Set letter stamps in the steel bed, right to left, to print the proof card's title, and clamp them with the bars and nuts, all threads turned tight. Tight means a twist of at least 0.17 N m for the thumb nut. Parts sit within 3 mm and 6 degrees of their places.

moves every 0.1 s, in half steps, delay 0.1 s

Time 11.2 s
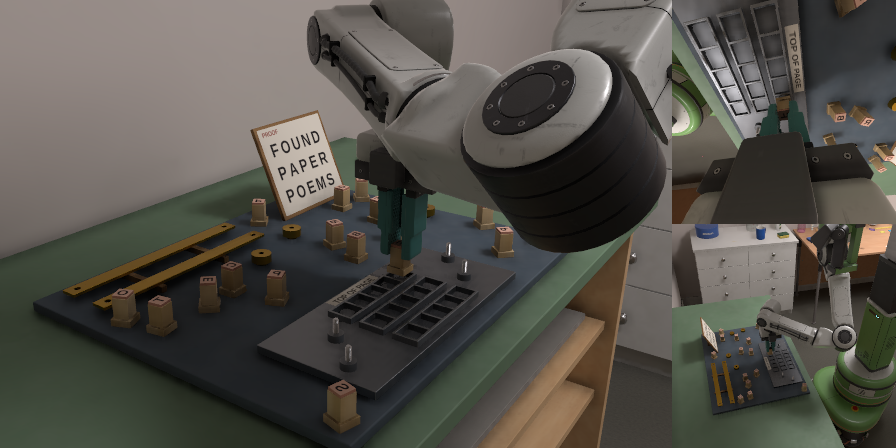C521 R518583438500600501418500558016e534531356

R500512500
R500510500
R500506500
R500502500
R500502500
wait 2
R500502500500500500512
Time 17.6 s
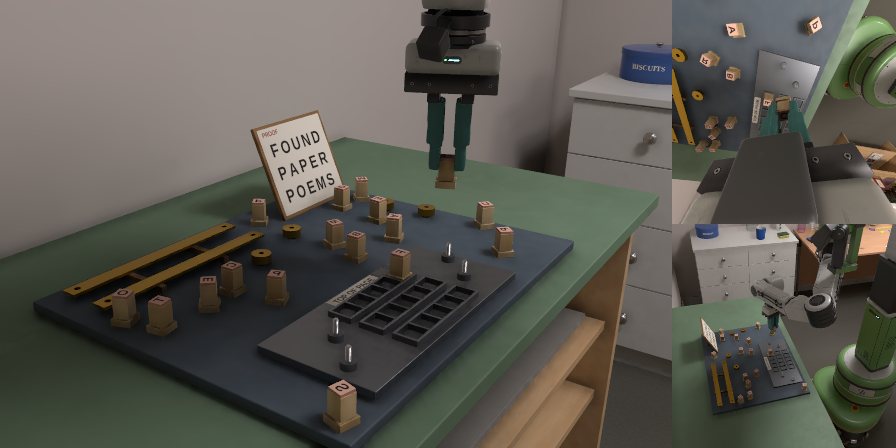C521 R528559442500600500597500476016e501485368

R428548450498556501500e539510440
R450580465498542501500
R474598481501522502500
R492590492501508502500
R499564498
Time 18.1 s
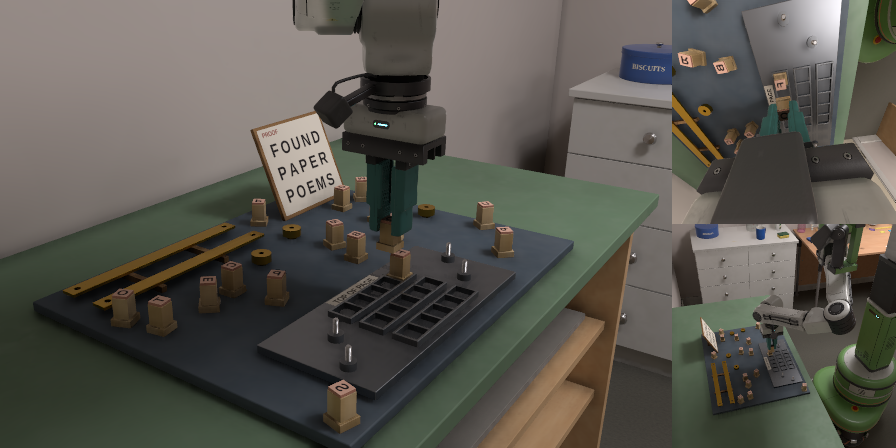C521 R515577432500600499582500443016e510490353

R501534502
hold
hold
hold
R500500500
R498502501500502500500
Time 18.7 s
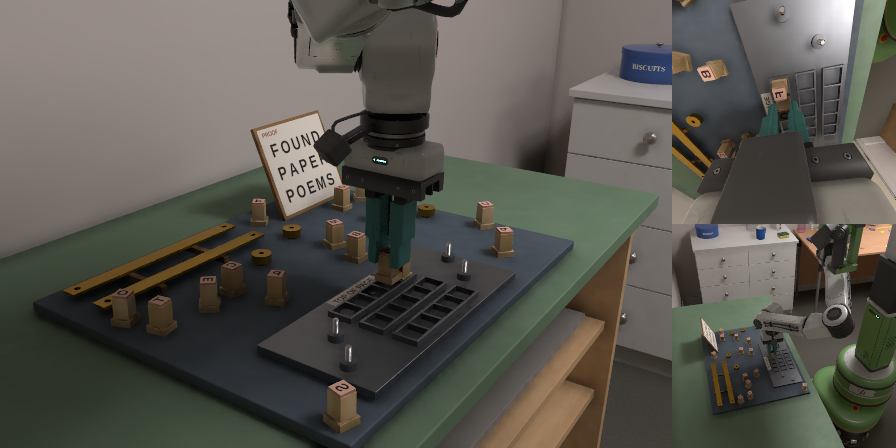C521 R514583432500600499582500443016e511496354

R498508501
R501510502
R501510502
R500510500
hold
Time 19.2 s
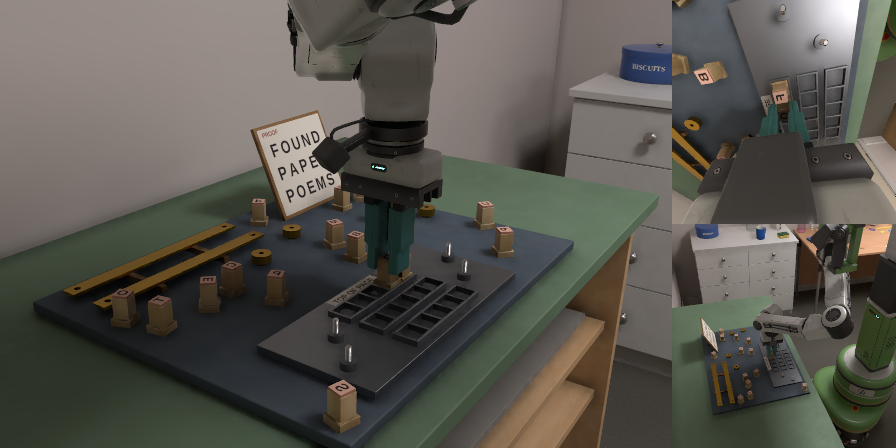C521 R514585432500600499581500442016e511497355

R500502500
hold
hold
R500500500500500500512
hold
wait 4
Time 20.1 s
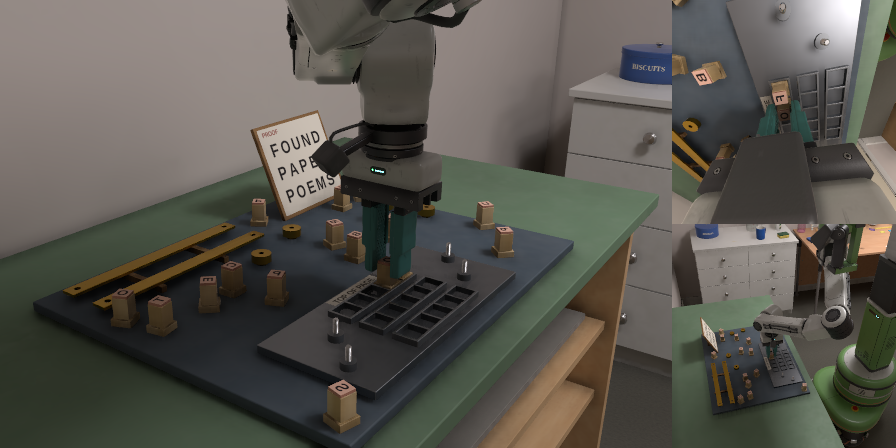C521 R514586432500600499581500442025e511497355

R501490502
R503474503
R515464520500506500500
R535462550500518500500
R551468578500528500500
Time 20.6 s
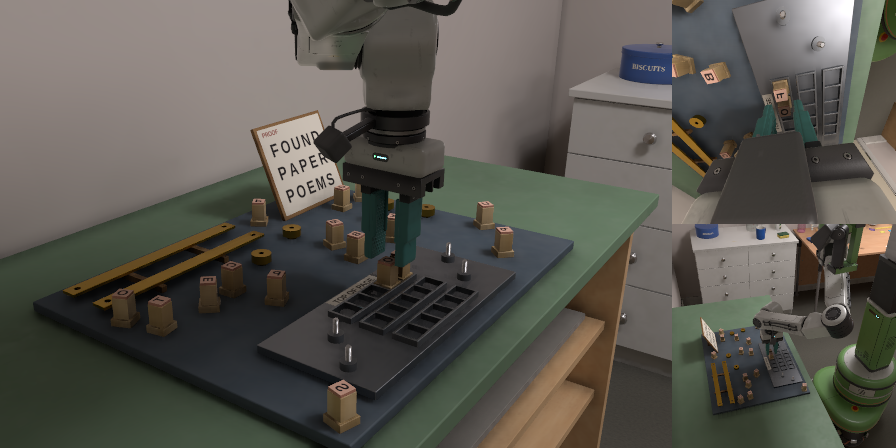C521 R515582434500600499580500441028e510495356

R564482592500534500500
R569494599500536500500
R570500603500536500500e461526637
R569504603500536500500
R568506601500536500500
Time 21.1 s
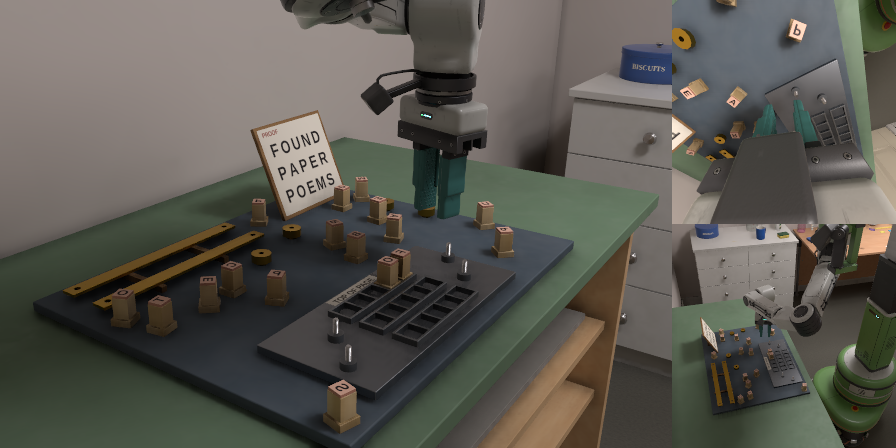C521 R532577458499600499559500420028e498500384

R567508600502536499500
R565510596502534499500
R553514577500528500500
R535518550500518500500
R517516523503508501500
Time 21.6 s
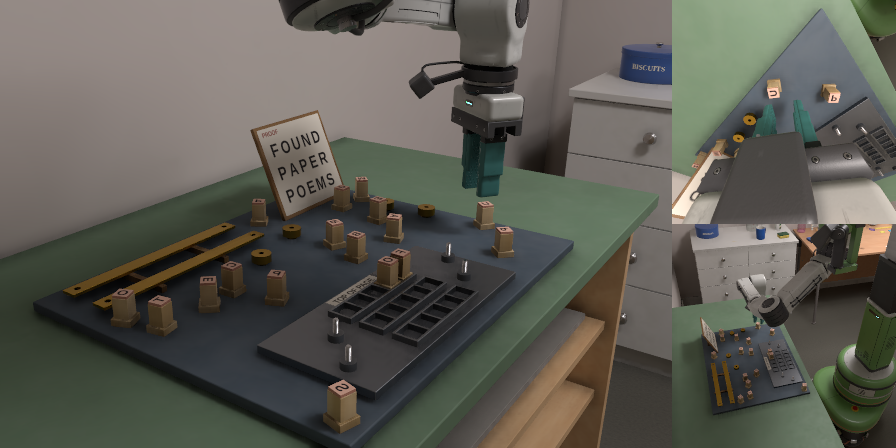C521 R549580483500600499532499405028e498507419

R506508508
R501502502500500500500
hold
hold
R499512498500498500500
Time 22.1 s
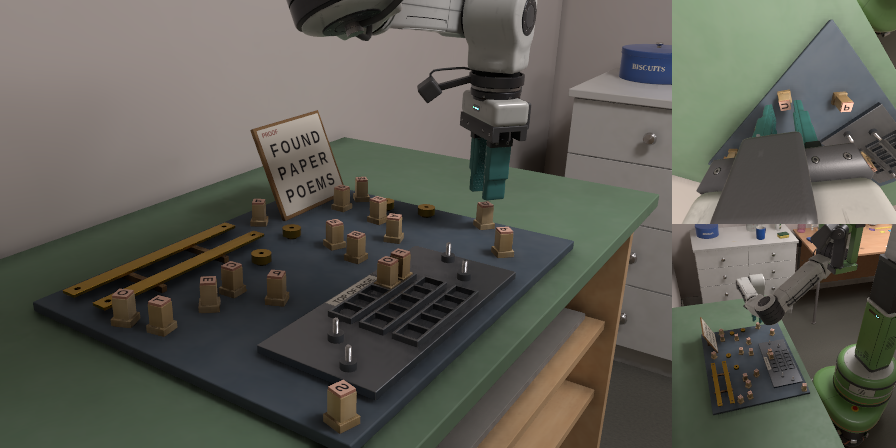C521 R551582486499600499528500404028e500508423

R499524498500496500500
R499528498
R499526498
R499516498
R502506499
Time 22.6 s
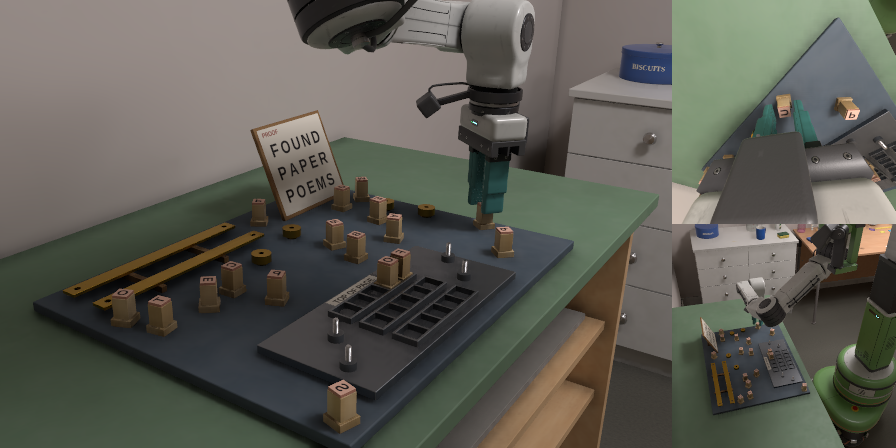C521 R551588486499600499530500405028e501511422

hold
hold
R500498500500500500472
hold
hold
R500500500
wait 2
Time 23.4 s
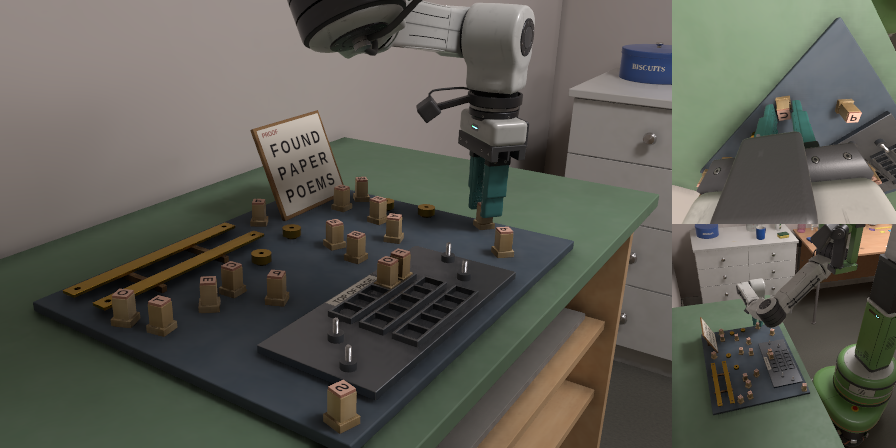C521 R551588486499600499530500405020e501512422

hold
hold
R500496500
R499482498e493486499
R493464490500496500500e487476490
R477446466500488500500
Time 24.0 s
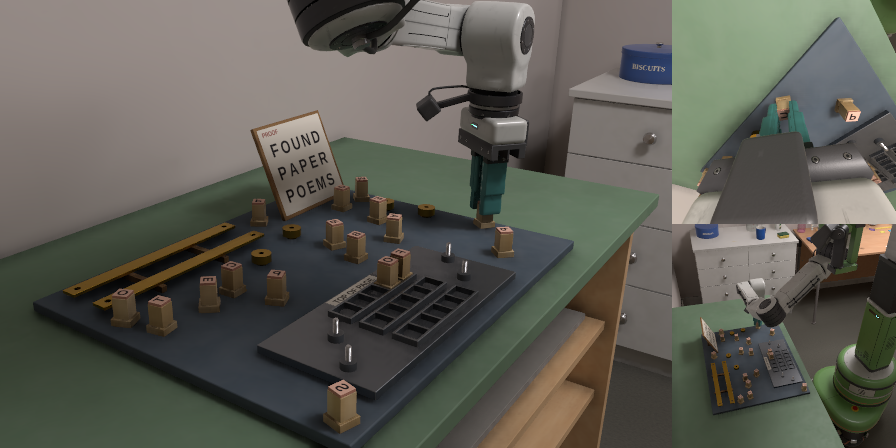C521 R551587485499600499530500405016e501511422

R459436439500480500500
R445436419500476500500
R440442411500472500500
R437448405499470498500
R436452403497470499500
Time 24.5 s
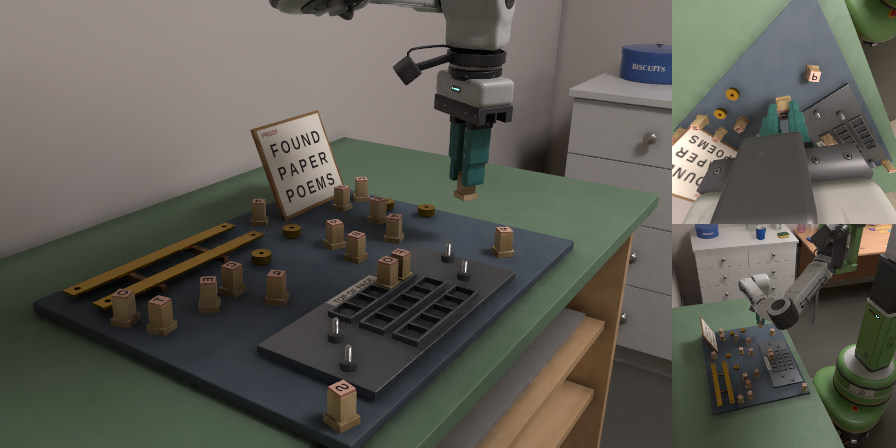C521 R539572469499600500547501412016e496501400

R436456401498470501500e522446369
R434460402498470501500e533446370
R433468400500468500500e549452370
R434482402500468500500
R440516411500472500500
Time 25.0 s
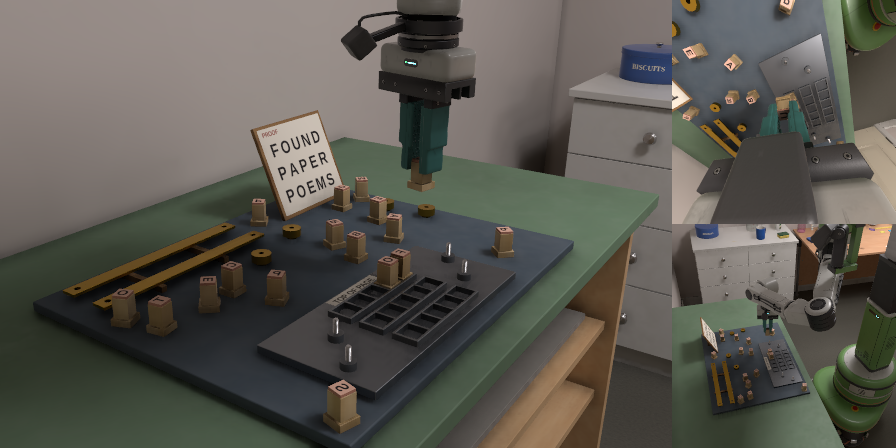C521 R522561443500600500570500428016e503488364

R449552426500476500500
R467584453498484501500
R483598477
R495584493
R499556498
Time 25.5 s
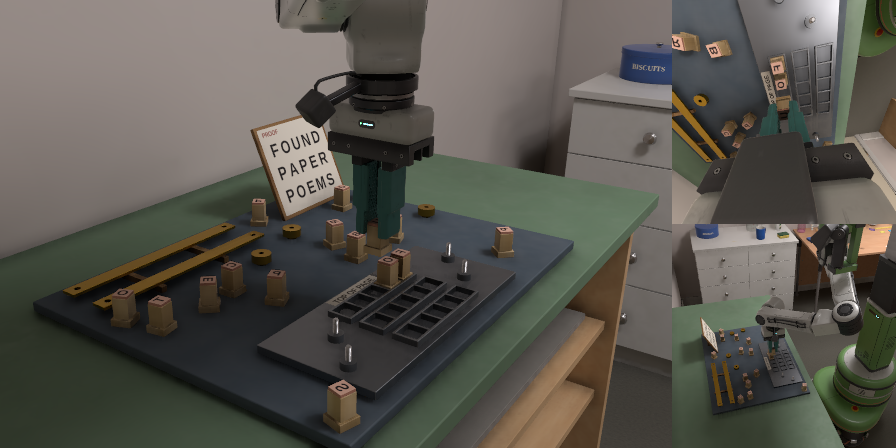C521 R511576427500600499581500442016e515493348

R500526500
hold
hold
hold
R503500501
R503502501
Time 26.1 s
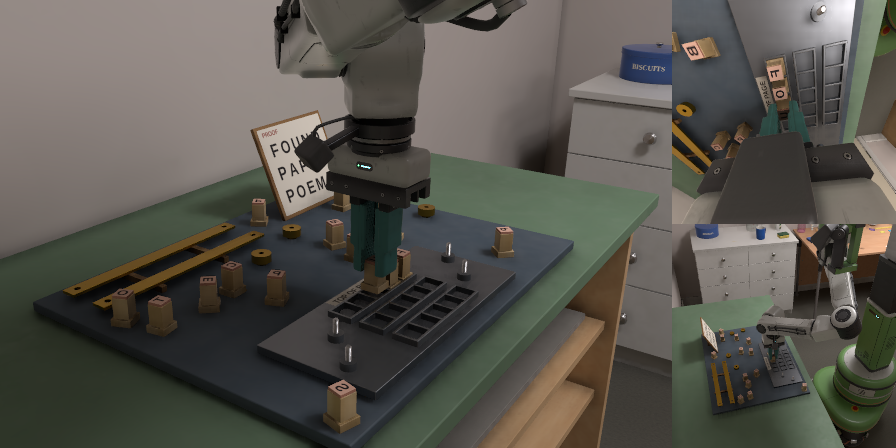C521 R510583427500600499581500442016e516497349

R500506500
R500510500
R500512500
R500510500
R500506500
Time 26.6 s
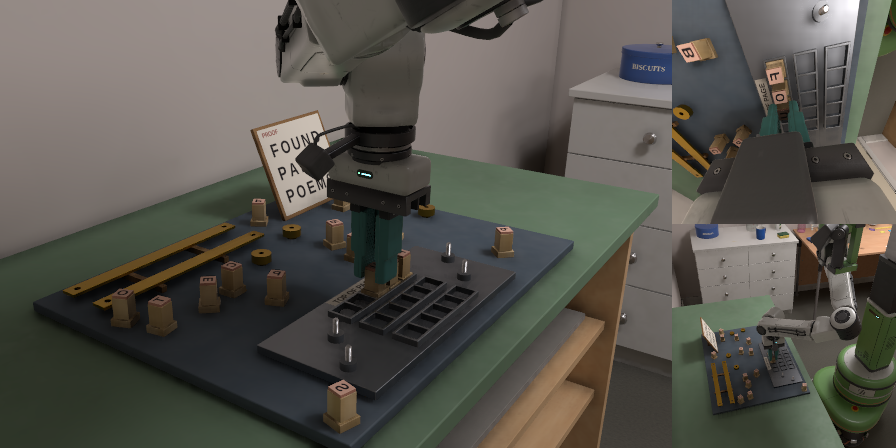C521 R511585427499600499581500442016e516498349

hold
hold
R500502500500498500510
hold
hold
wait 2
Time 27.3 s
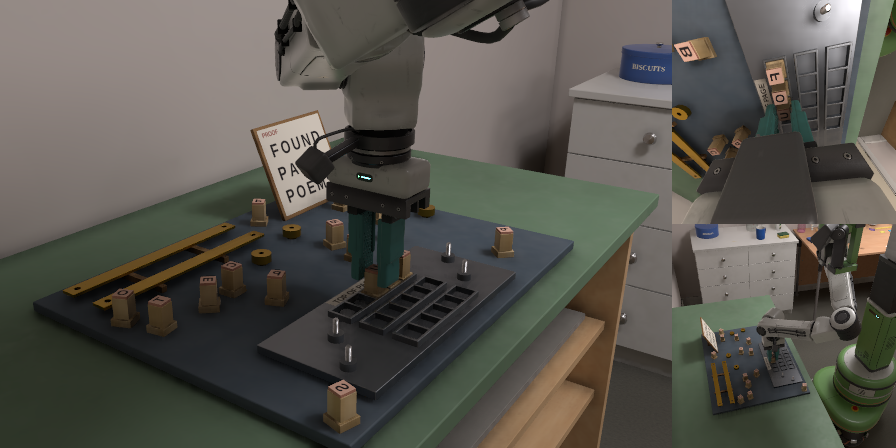C521 R511586427500600499582500442026e516499349

hold
R500488500
R501470502
R501442506
R499412513e481446502
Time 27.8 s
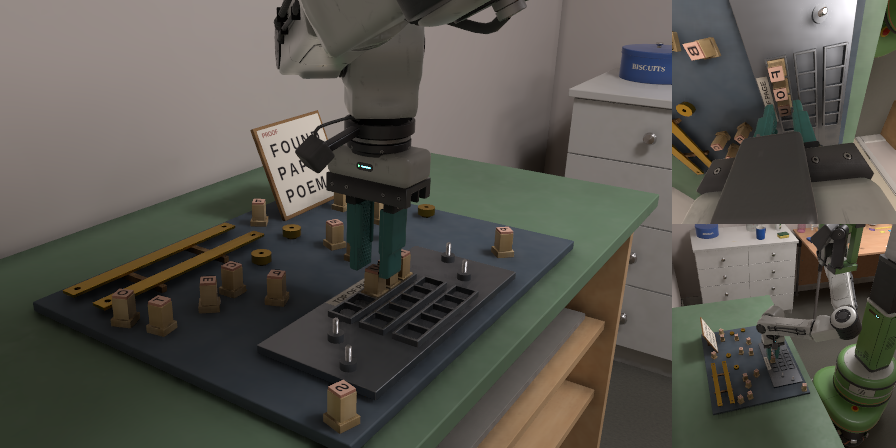C521 R511582427500600499582500443026e516498349

R496400537498500501500
R493408569495498504500
R491428595493498505500
R490446609493496503500
R488462618493496503500e436488639
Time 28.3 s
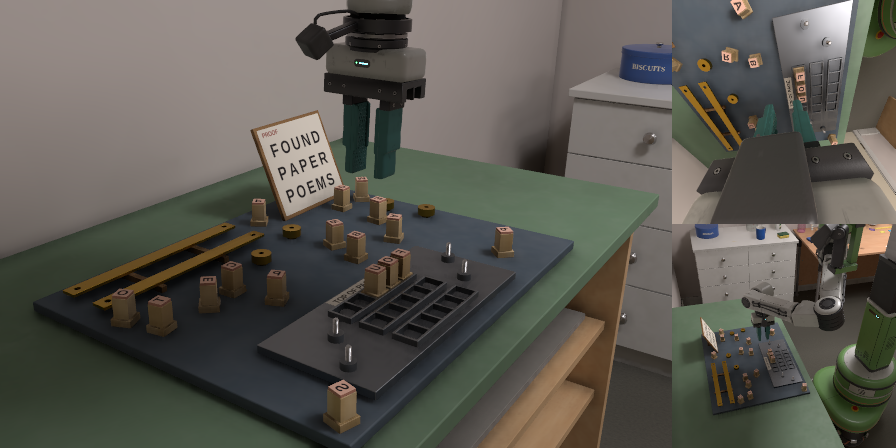C521 R509559443497600496582500443026e505487361

R488472623493496505500e447488645
R488478625492496508500e460492646
R490484622492496506500e474492642
R488488623493496505500e487490643
R486492624493496505500
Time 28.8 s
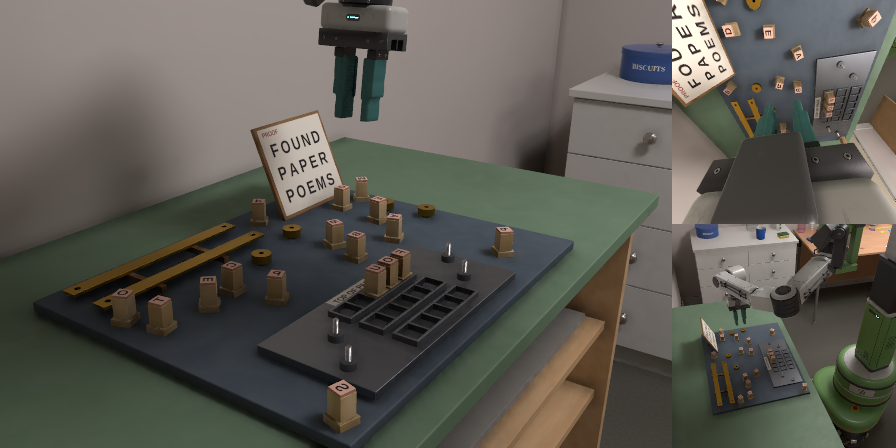C521 R506553476493599488585499447026e492484399

R488494625493496505500
R488498625492498506500
R488504623492498508500
R488512623494496507500e544496631
R486520619494496507500
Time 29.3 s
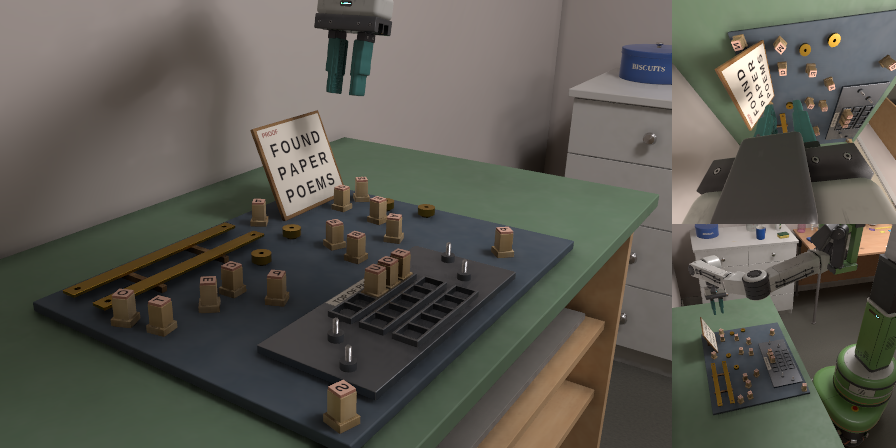C521 R503553509489597480586499450026e496484436

R486532613493498505500
R488552599493498505500
R489574576
R490590557498498505500
R492606532
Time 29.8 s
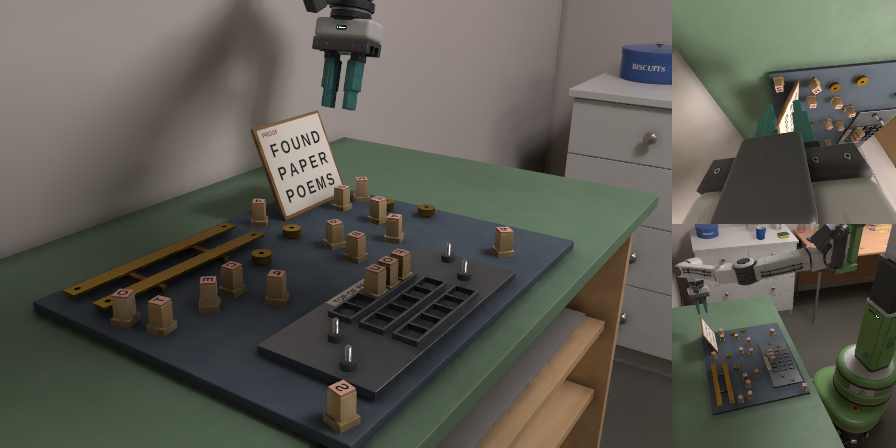C521 R501566534487596474588499452026e515488468

R496608515
R493586503
R494556501
R496528500
hold
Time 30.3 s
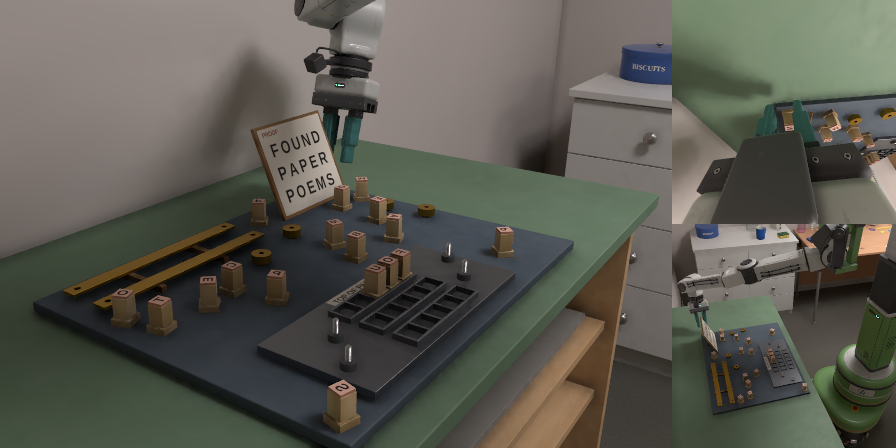C521 R500587537486595473588499453026e534500481

hold
hold
hold
R495502489
R493504479500502500500
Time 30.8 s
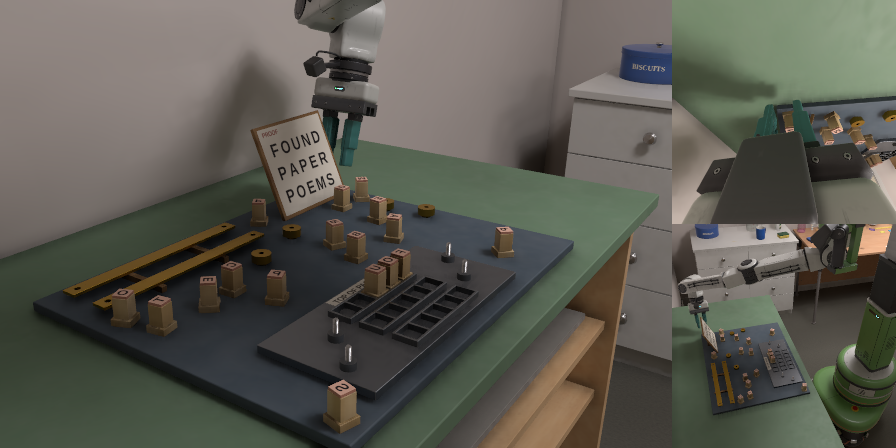C521 R500588538486595473588500453026e535501481

R489506470
R487506471
R486506473
R490504478e475496478
R494502485
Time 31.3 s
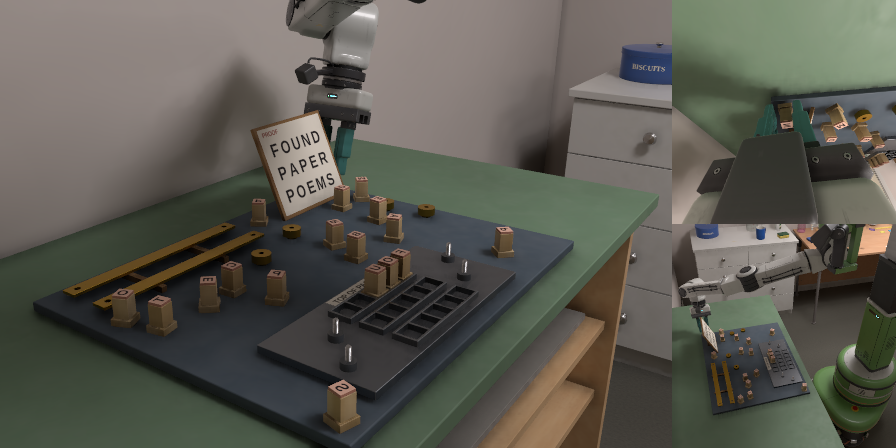C521 R497590530486595474588500452026e524502472

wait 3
R502500499500500500474
hold
R500500500
hold
hold
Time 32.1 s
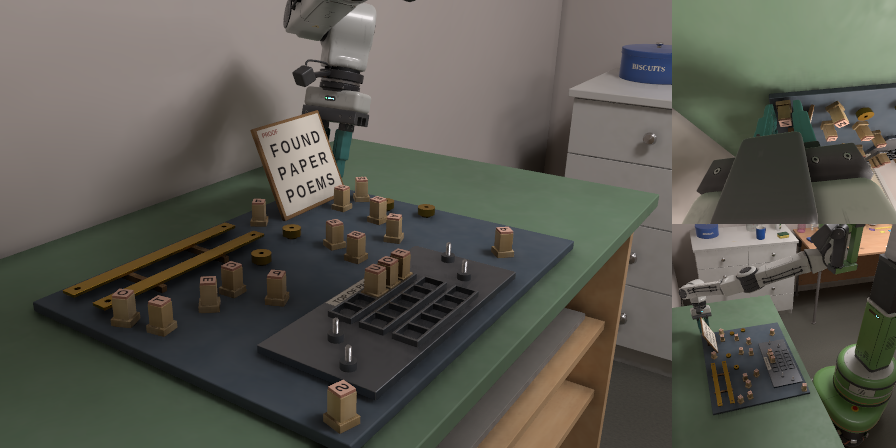C521 R496590529486595474588500452024e522502470

R500498500
R501498502
R505496511
R511494521
R517490530
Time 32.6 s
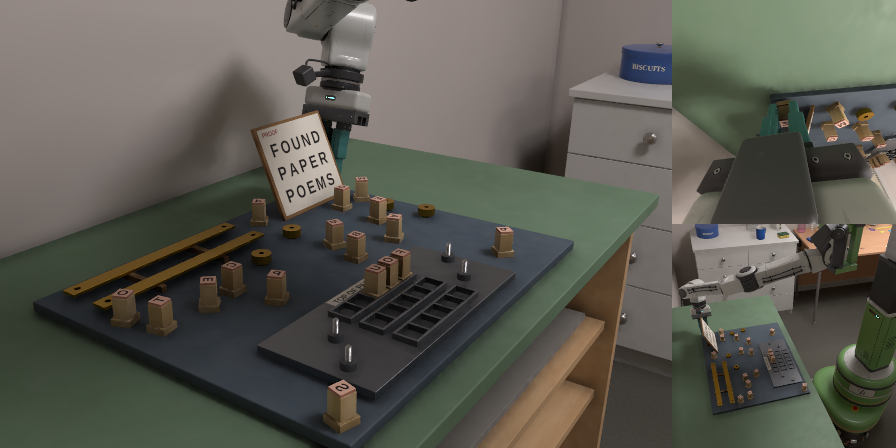C521 R497590530486595474588500452016e523502471

R518486531
R513468525
R508444514
R502414506
R501392497
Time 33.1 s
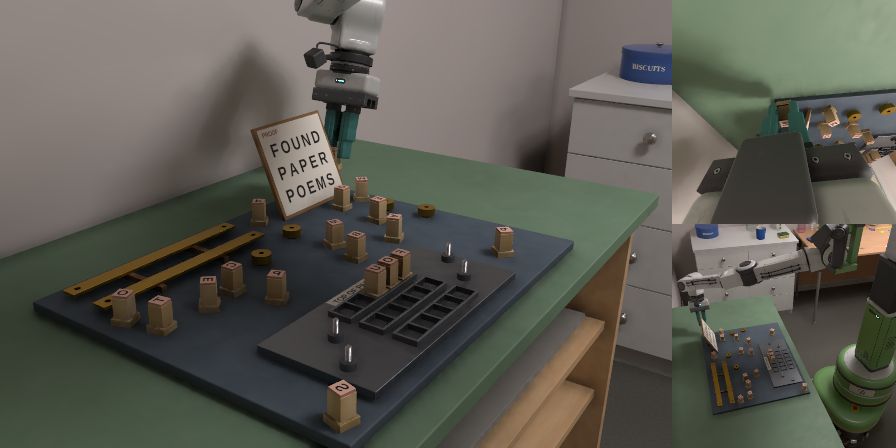C521 R500583537485595474588500452016e527498477

R498388481e438438463
R496400460e434442448
R494436424e425462421
R490472396e422486394
R487502379e429500387
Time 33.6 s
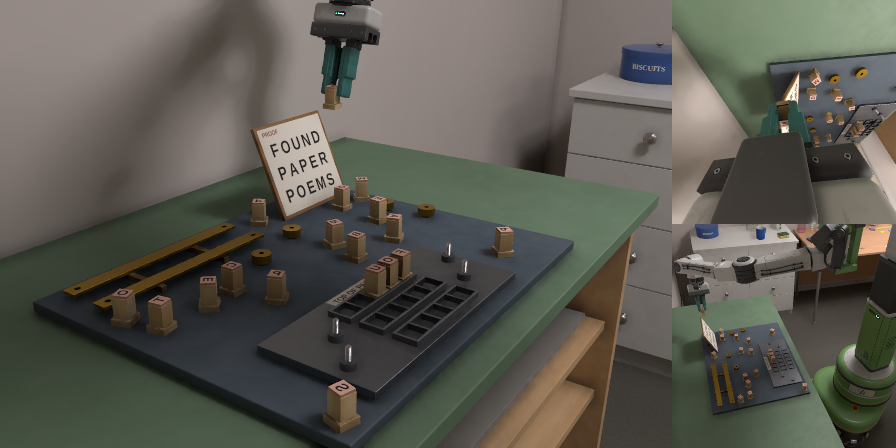C521 R500557529485595474587501452016e510484463

R489518378e443506387
R489528378e454512389
R489534378e464514391
R490538380
R489540383
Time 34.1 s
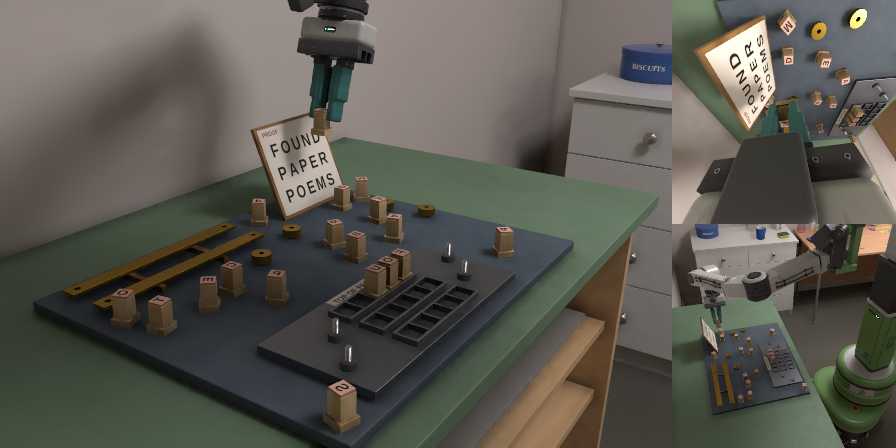C521 R496561497485595474588501452016e495486433

R489542385
R489548389e495512402
R490560396
R491570408
R495572439
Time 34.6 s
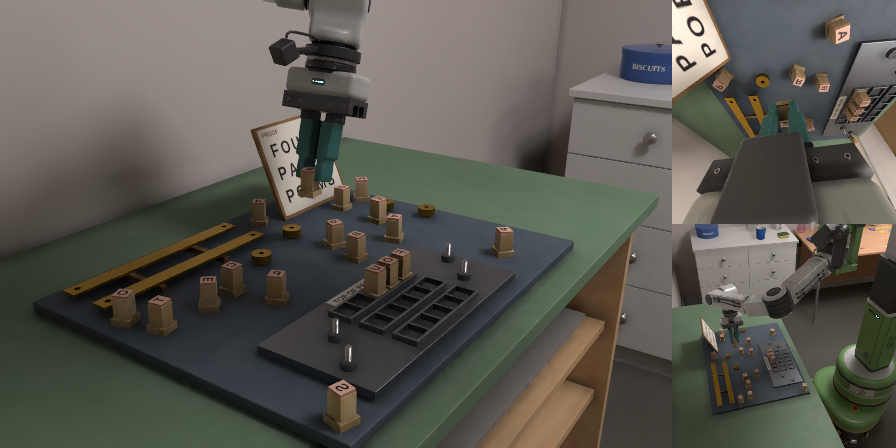C521 R493574468485595474588501452016e493490405

R497566468
R498550490
R499530498
R500512500
hold
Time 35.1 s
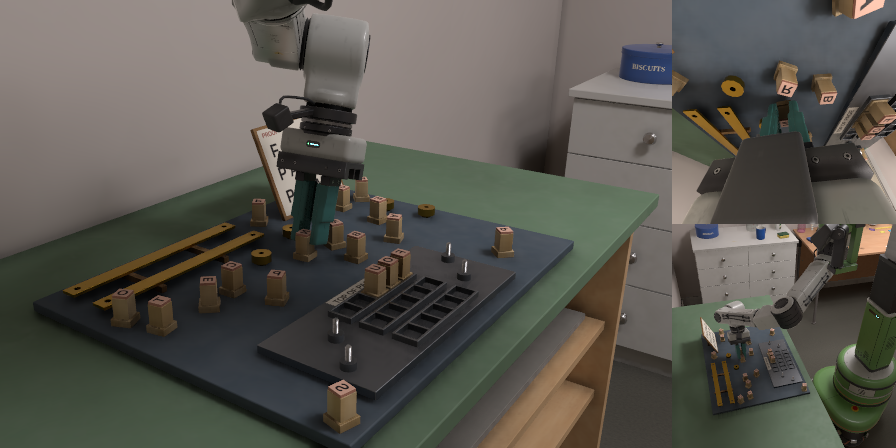C521 R492589459485595474588500452016e495498399

hold
R500500500499500498512
hold
R500500500500500500500
hold
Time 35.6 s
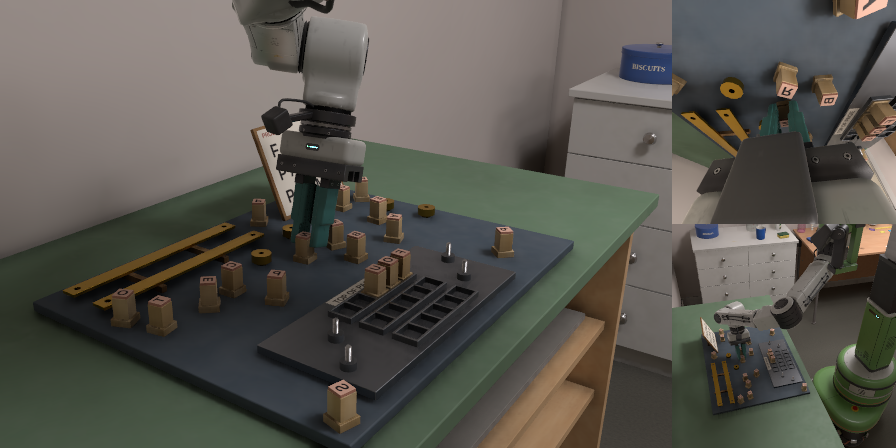C521 R492590459486595473588500452016e495499399

hold
hold
R500490500
R500474500
R499462498509500496500
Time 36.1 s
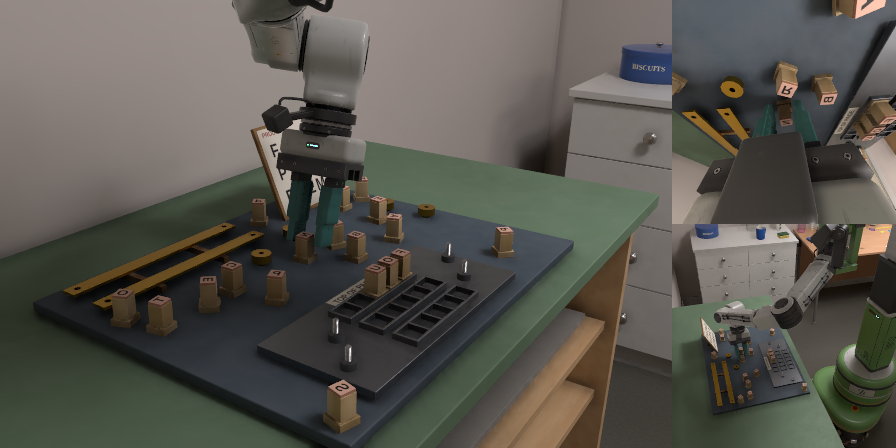C521 R492588459486595474588500452028e495498399

R498458494519500489500e501476443
R496464491528500484500
R496478491531500482500
R497494493527500486500
R497508497517500493500
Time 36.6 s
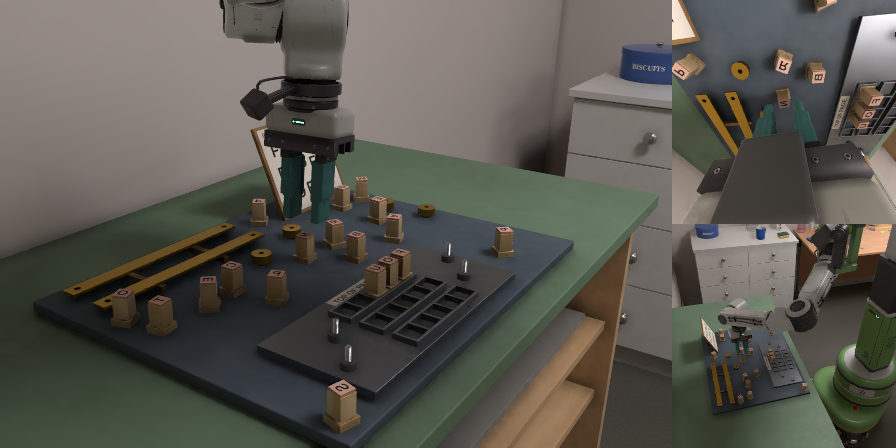C521 R491580457497600494588500452028e497495384

R500514500507500497500
hold
hold
hold
R499512498
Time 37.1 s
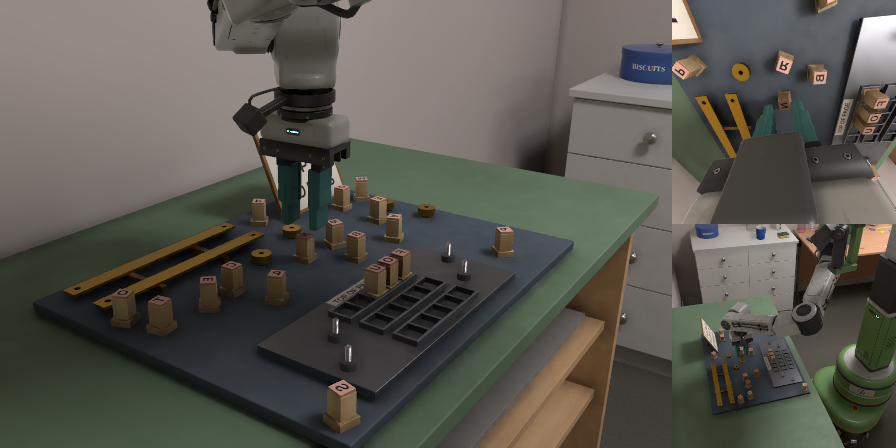C521 R491582457499600499588500452028e499498379

R499524498
R500530500499502498500
R500526500
R500516500500500500500
R502506499
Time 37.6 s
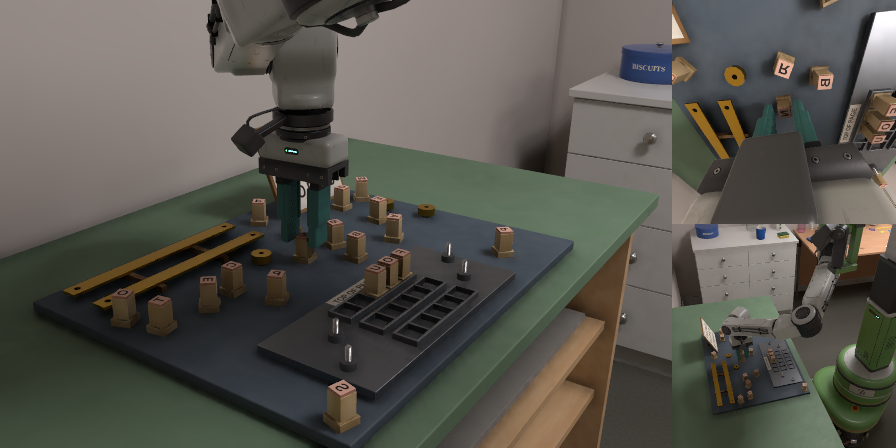C521 R491588457500600499587499451028e500501380

hold
hold
R500498500500500500472
hold
hold
hold
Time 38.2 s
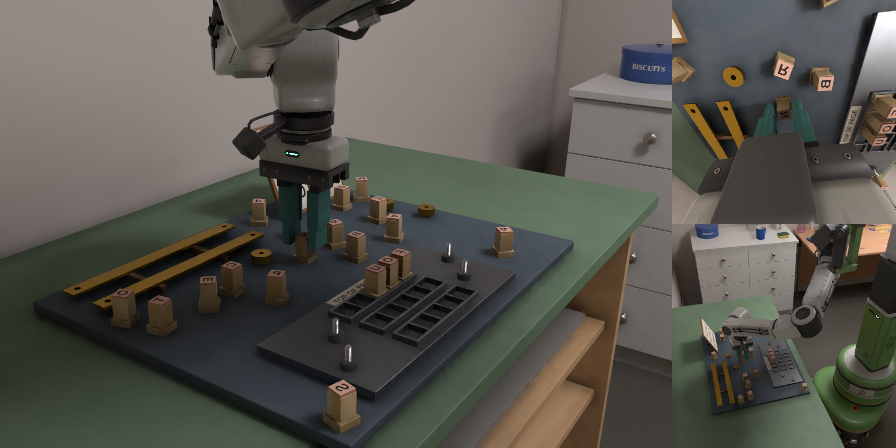C521 R491589457500600499587500451021e500502380

hold
hold
R500498500
R501486497
R505470491
R515450470500504500500e501462462
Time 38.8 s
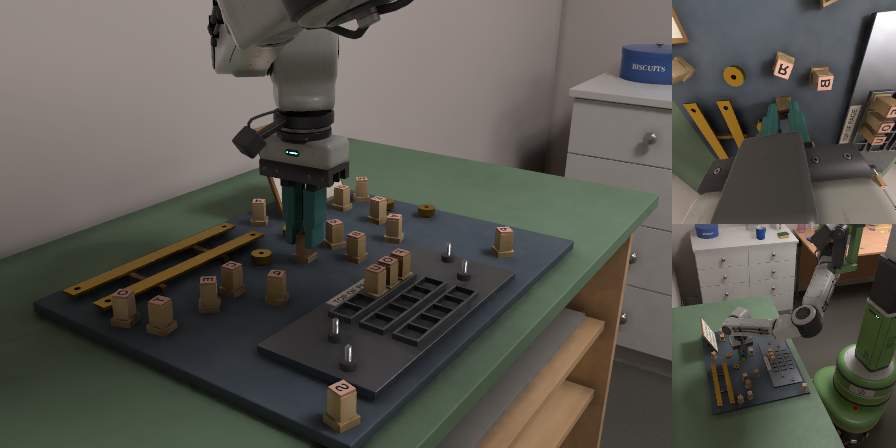C521 R491587457500600499587500451016e500501379

R526438445500506500500
R536434426500506500500
R540440415499506498500
R542446410499508498500
R544456409499508498500e555472406
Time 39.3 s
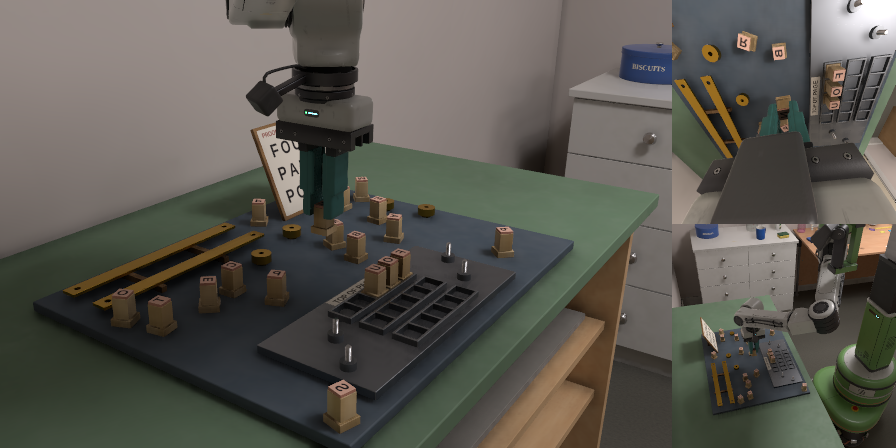C521 R498572442499600499585500448016e504490363

R539484418500508500500e564502416
R532516432500506500500e559518435
R520554456499504498500
R510578478
R504570494
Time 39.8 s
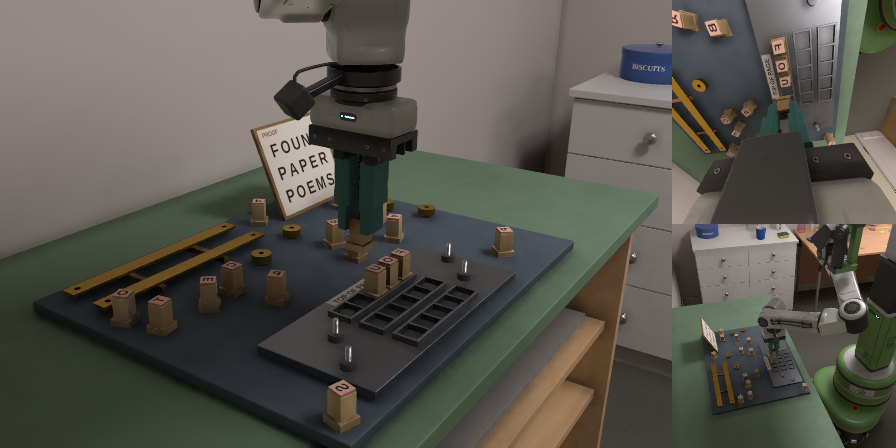C521 R506572422500600500582500442016e519490344

R501546497
R500522500
hold
hold
hold
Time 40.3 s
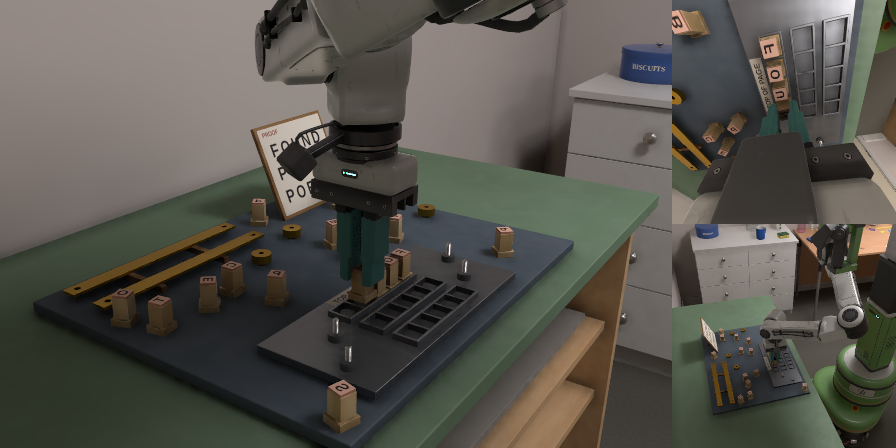C521 R507583422500600499582500442016e520497345

hold
R499502498
R499506498
R500510500
R501512502
R500510500
R500506500
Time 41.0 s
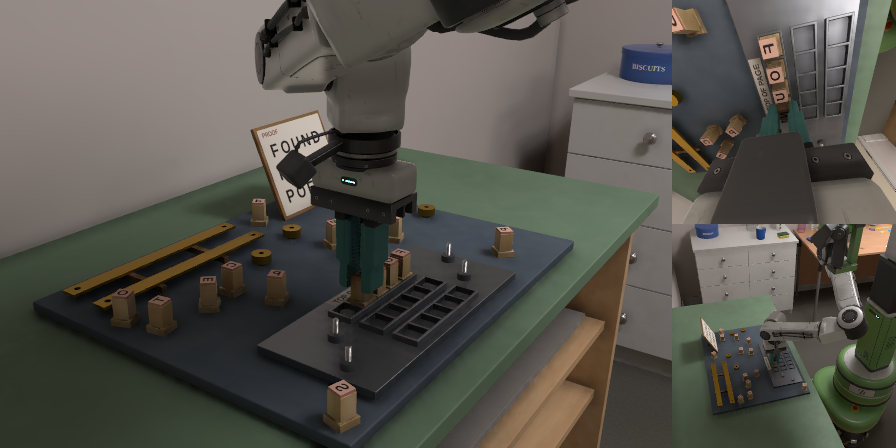C521 R507586422500600499582500442016e520498345

hold
hold
R500502500500500500512
hold
hold
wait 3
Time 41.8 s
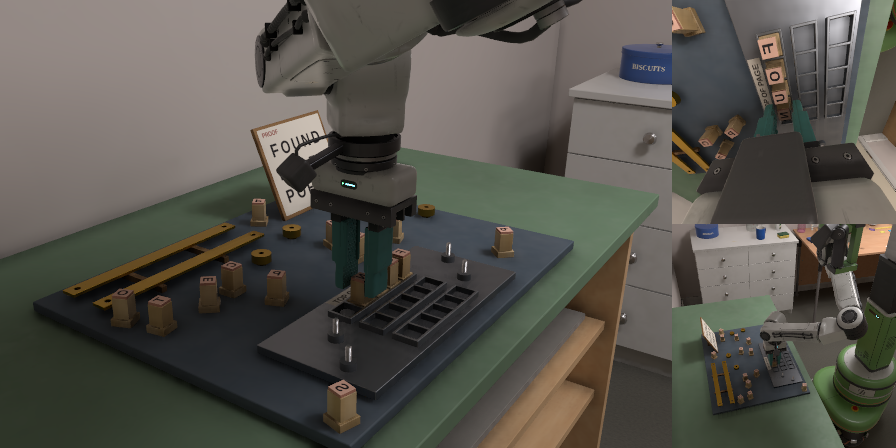C521 R507586421500600499582500442028e520498345

R500490500
R501474502
R500452511
R498430527
R496430556
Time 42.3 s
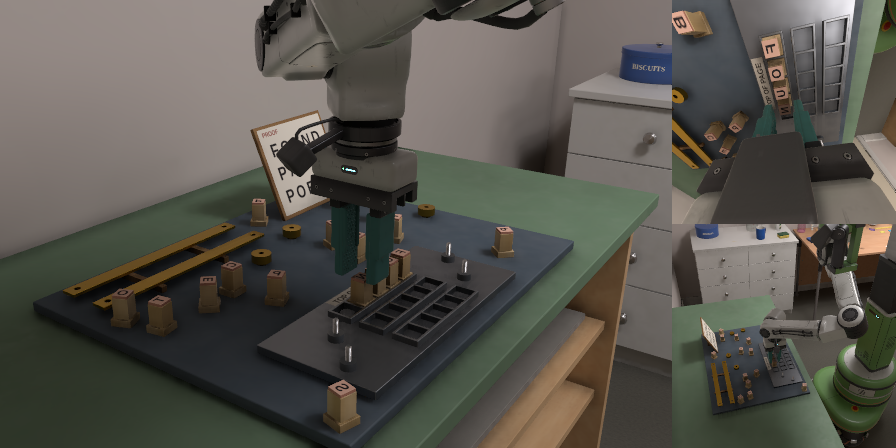C521 R507581422500600499582500442028e519496345

R494454587
R494480612e431512597
R494496618e435520613
R492506619e445522615
R492512619e457524617
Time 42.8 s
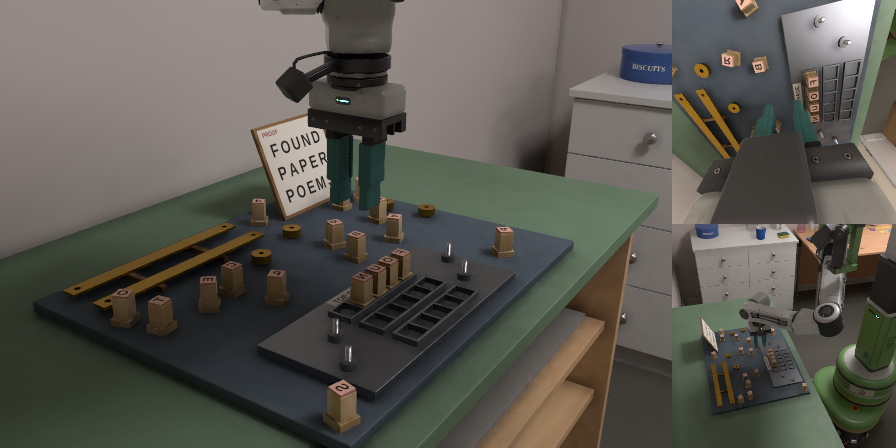C521 R505570445500600499582500442028e505495365

R493514621e466522617
R494516618
R492518619
R492520619
R493522614
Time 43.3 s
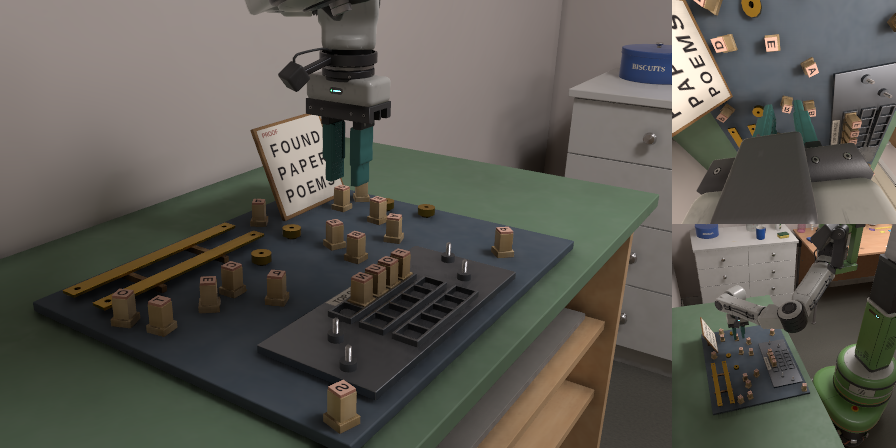C521 R504575477500600499582499442028e496501396

R493524610e505508609
R492524588
R494524557
R496520526
R498510510
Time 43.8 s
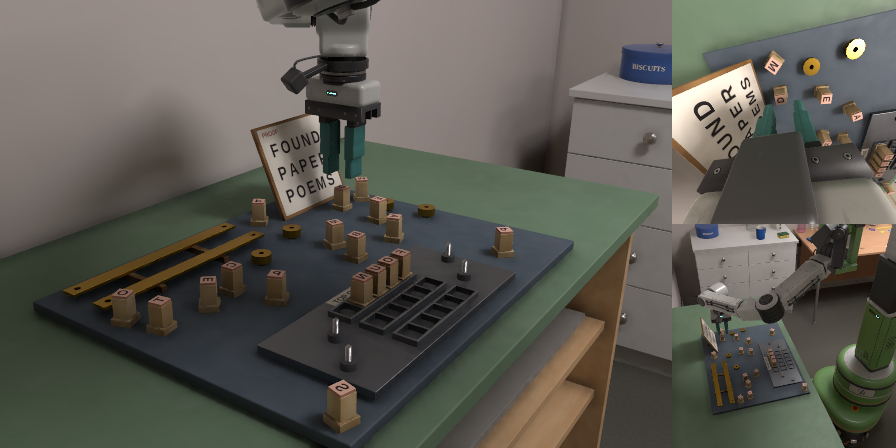C521 R502581502500600498582499442028e498504422

hold
hold
hold
R501510497
R502522495501498502500
R503530497
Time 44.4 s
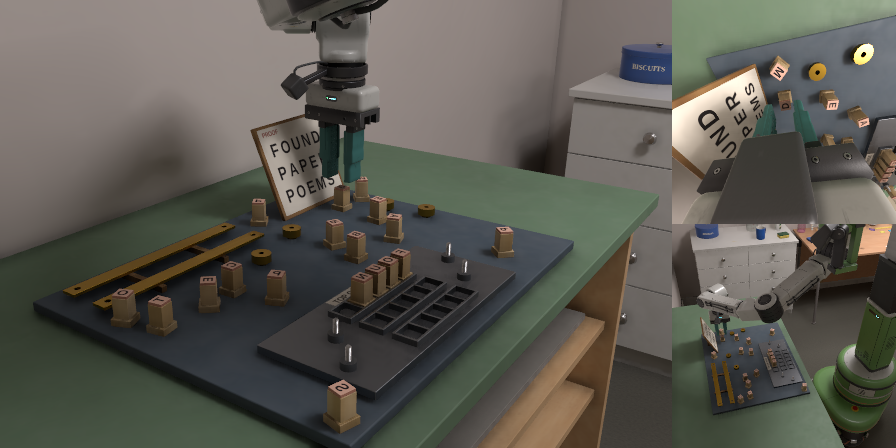C521 R502583503500600499582499442028e499506423

R502528499
R500518500
hold
hold
R500498500
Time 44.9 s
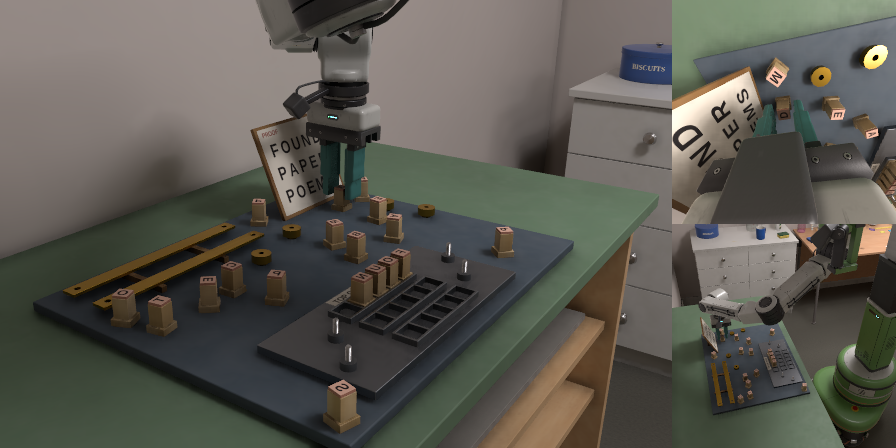C521 R502589503499600499582500443028e500509423

R500498500500500500472
hold
hold
hold
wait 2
R502496499
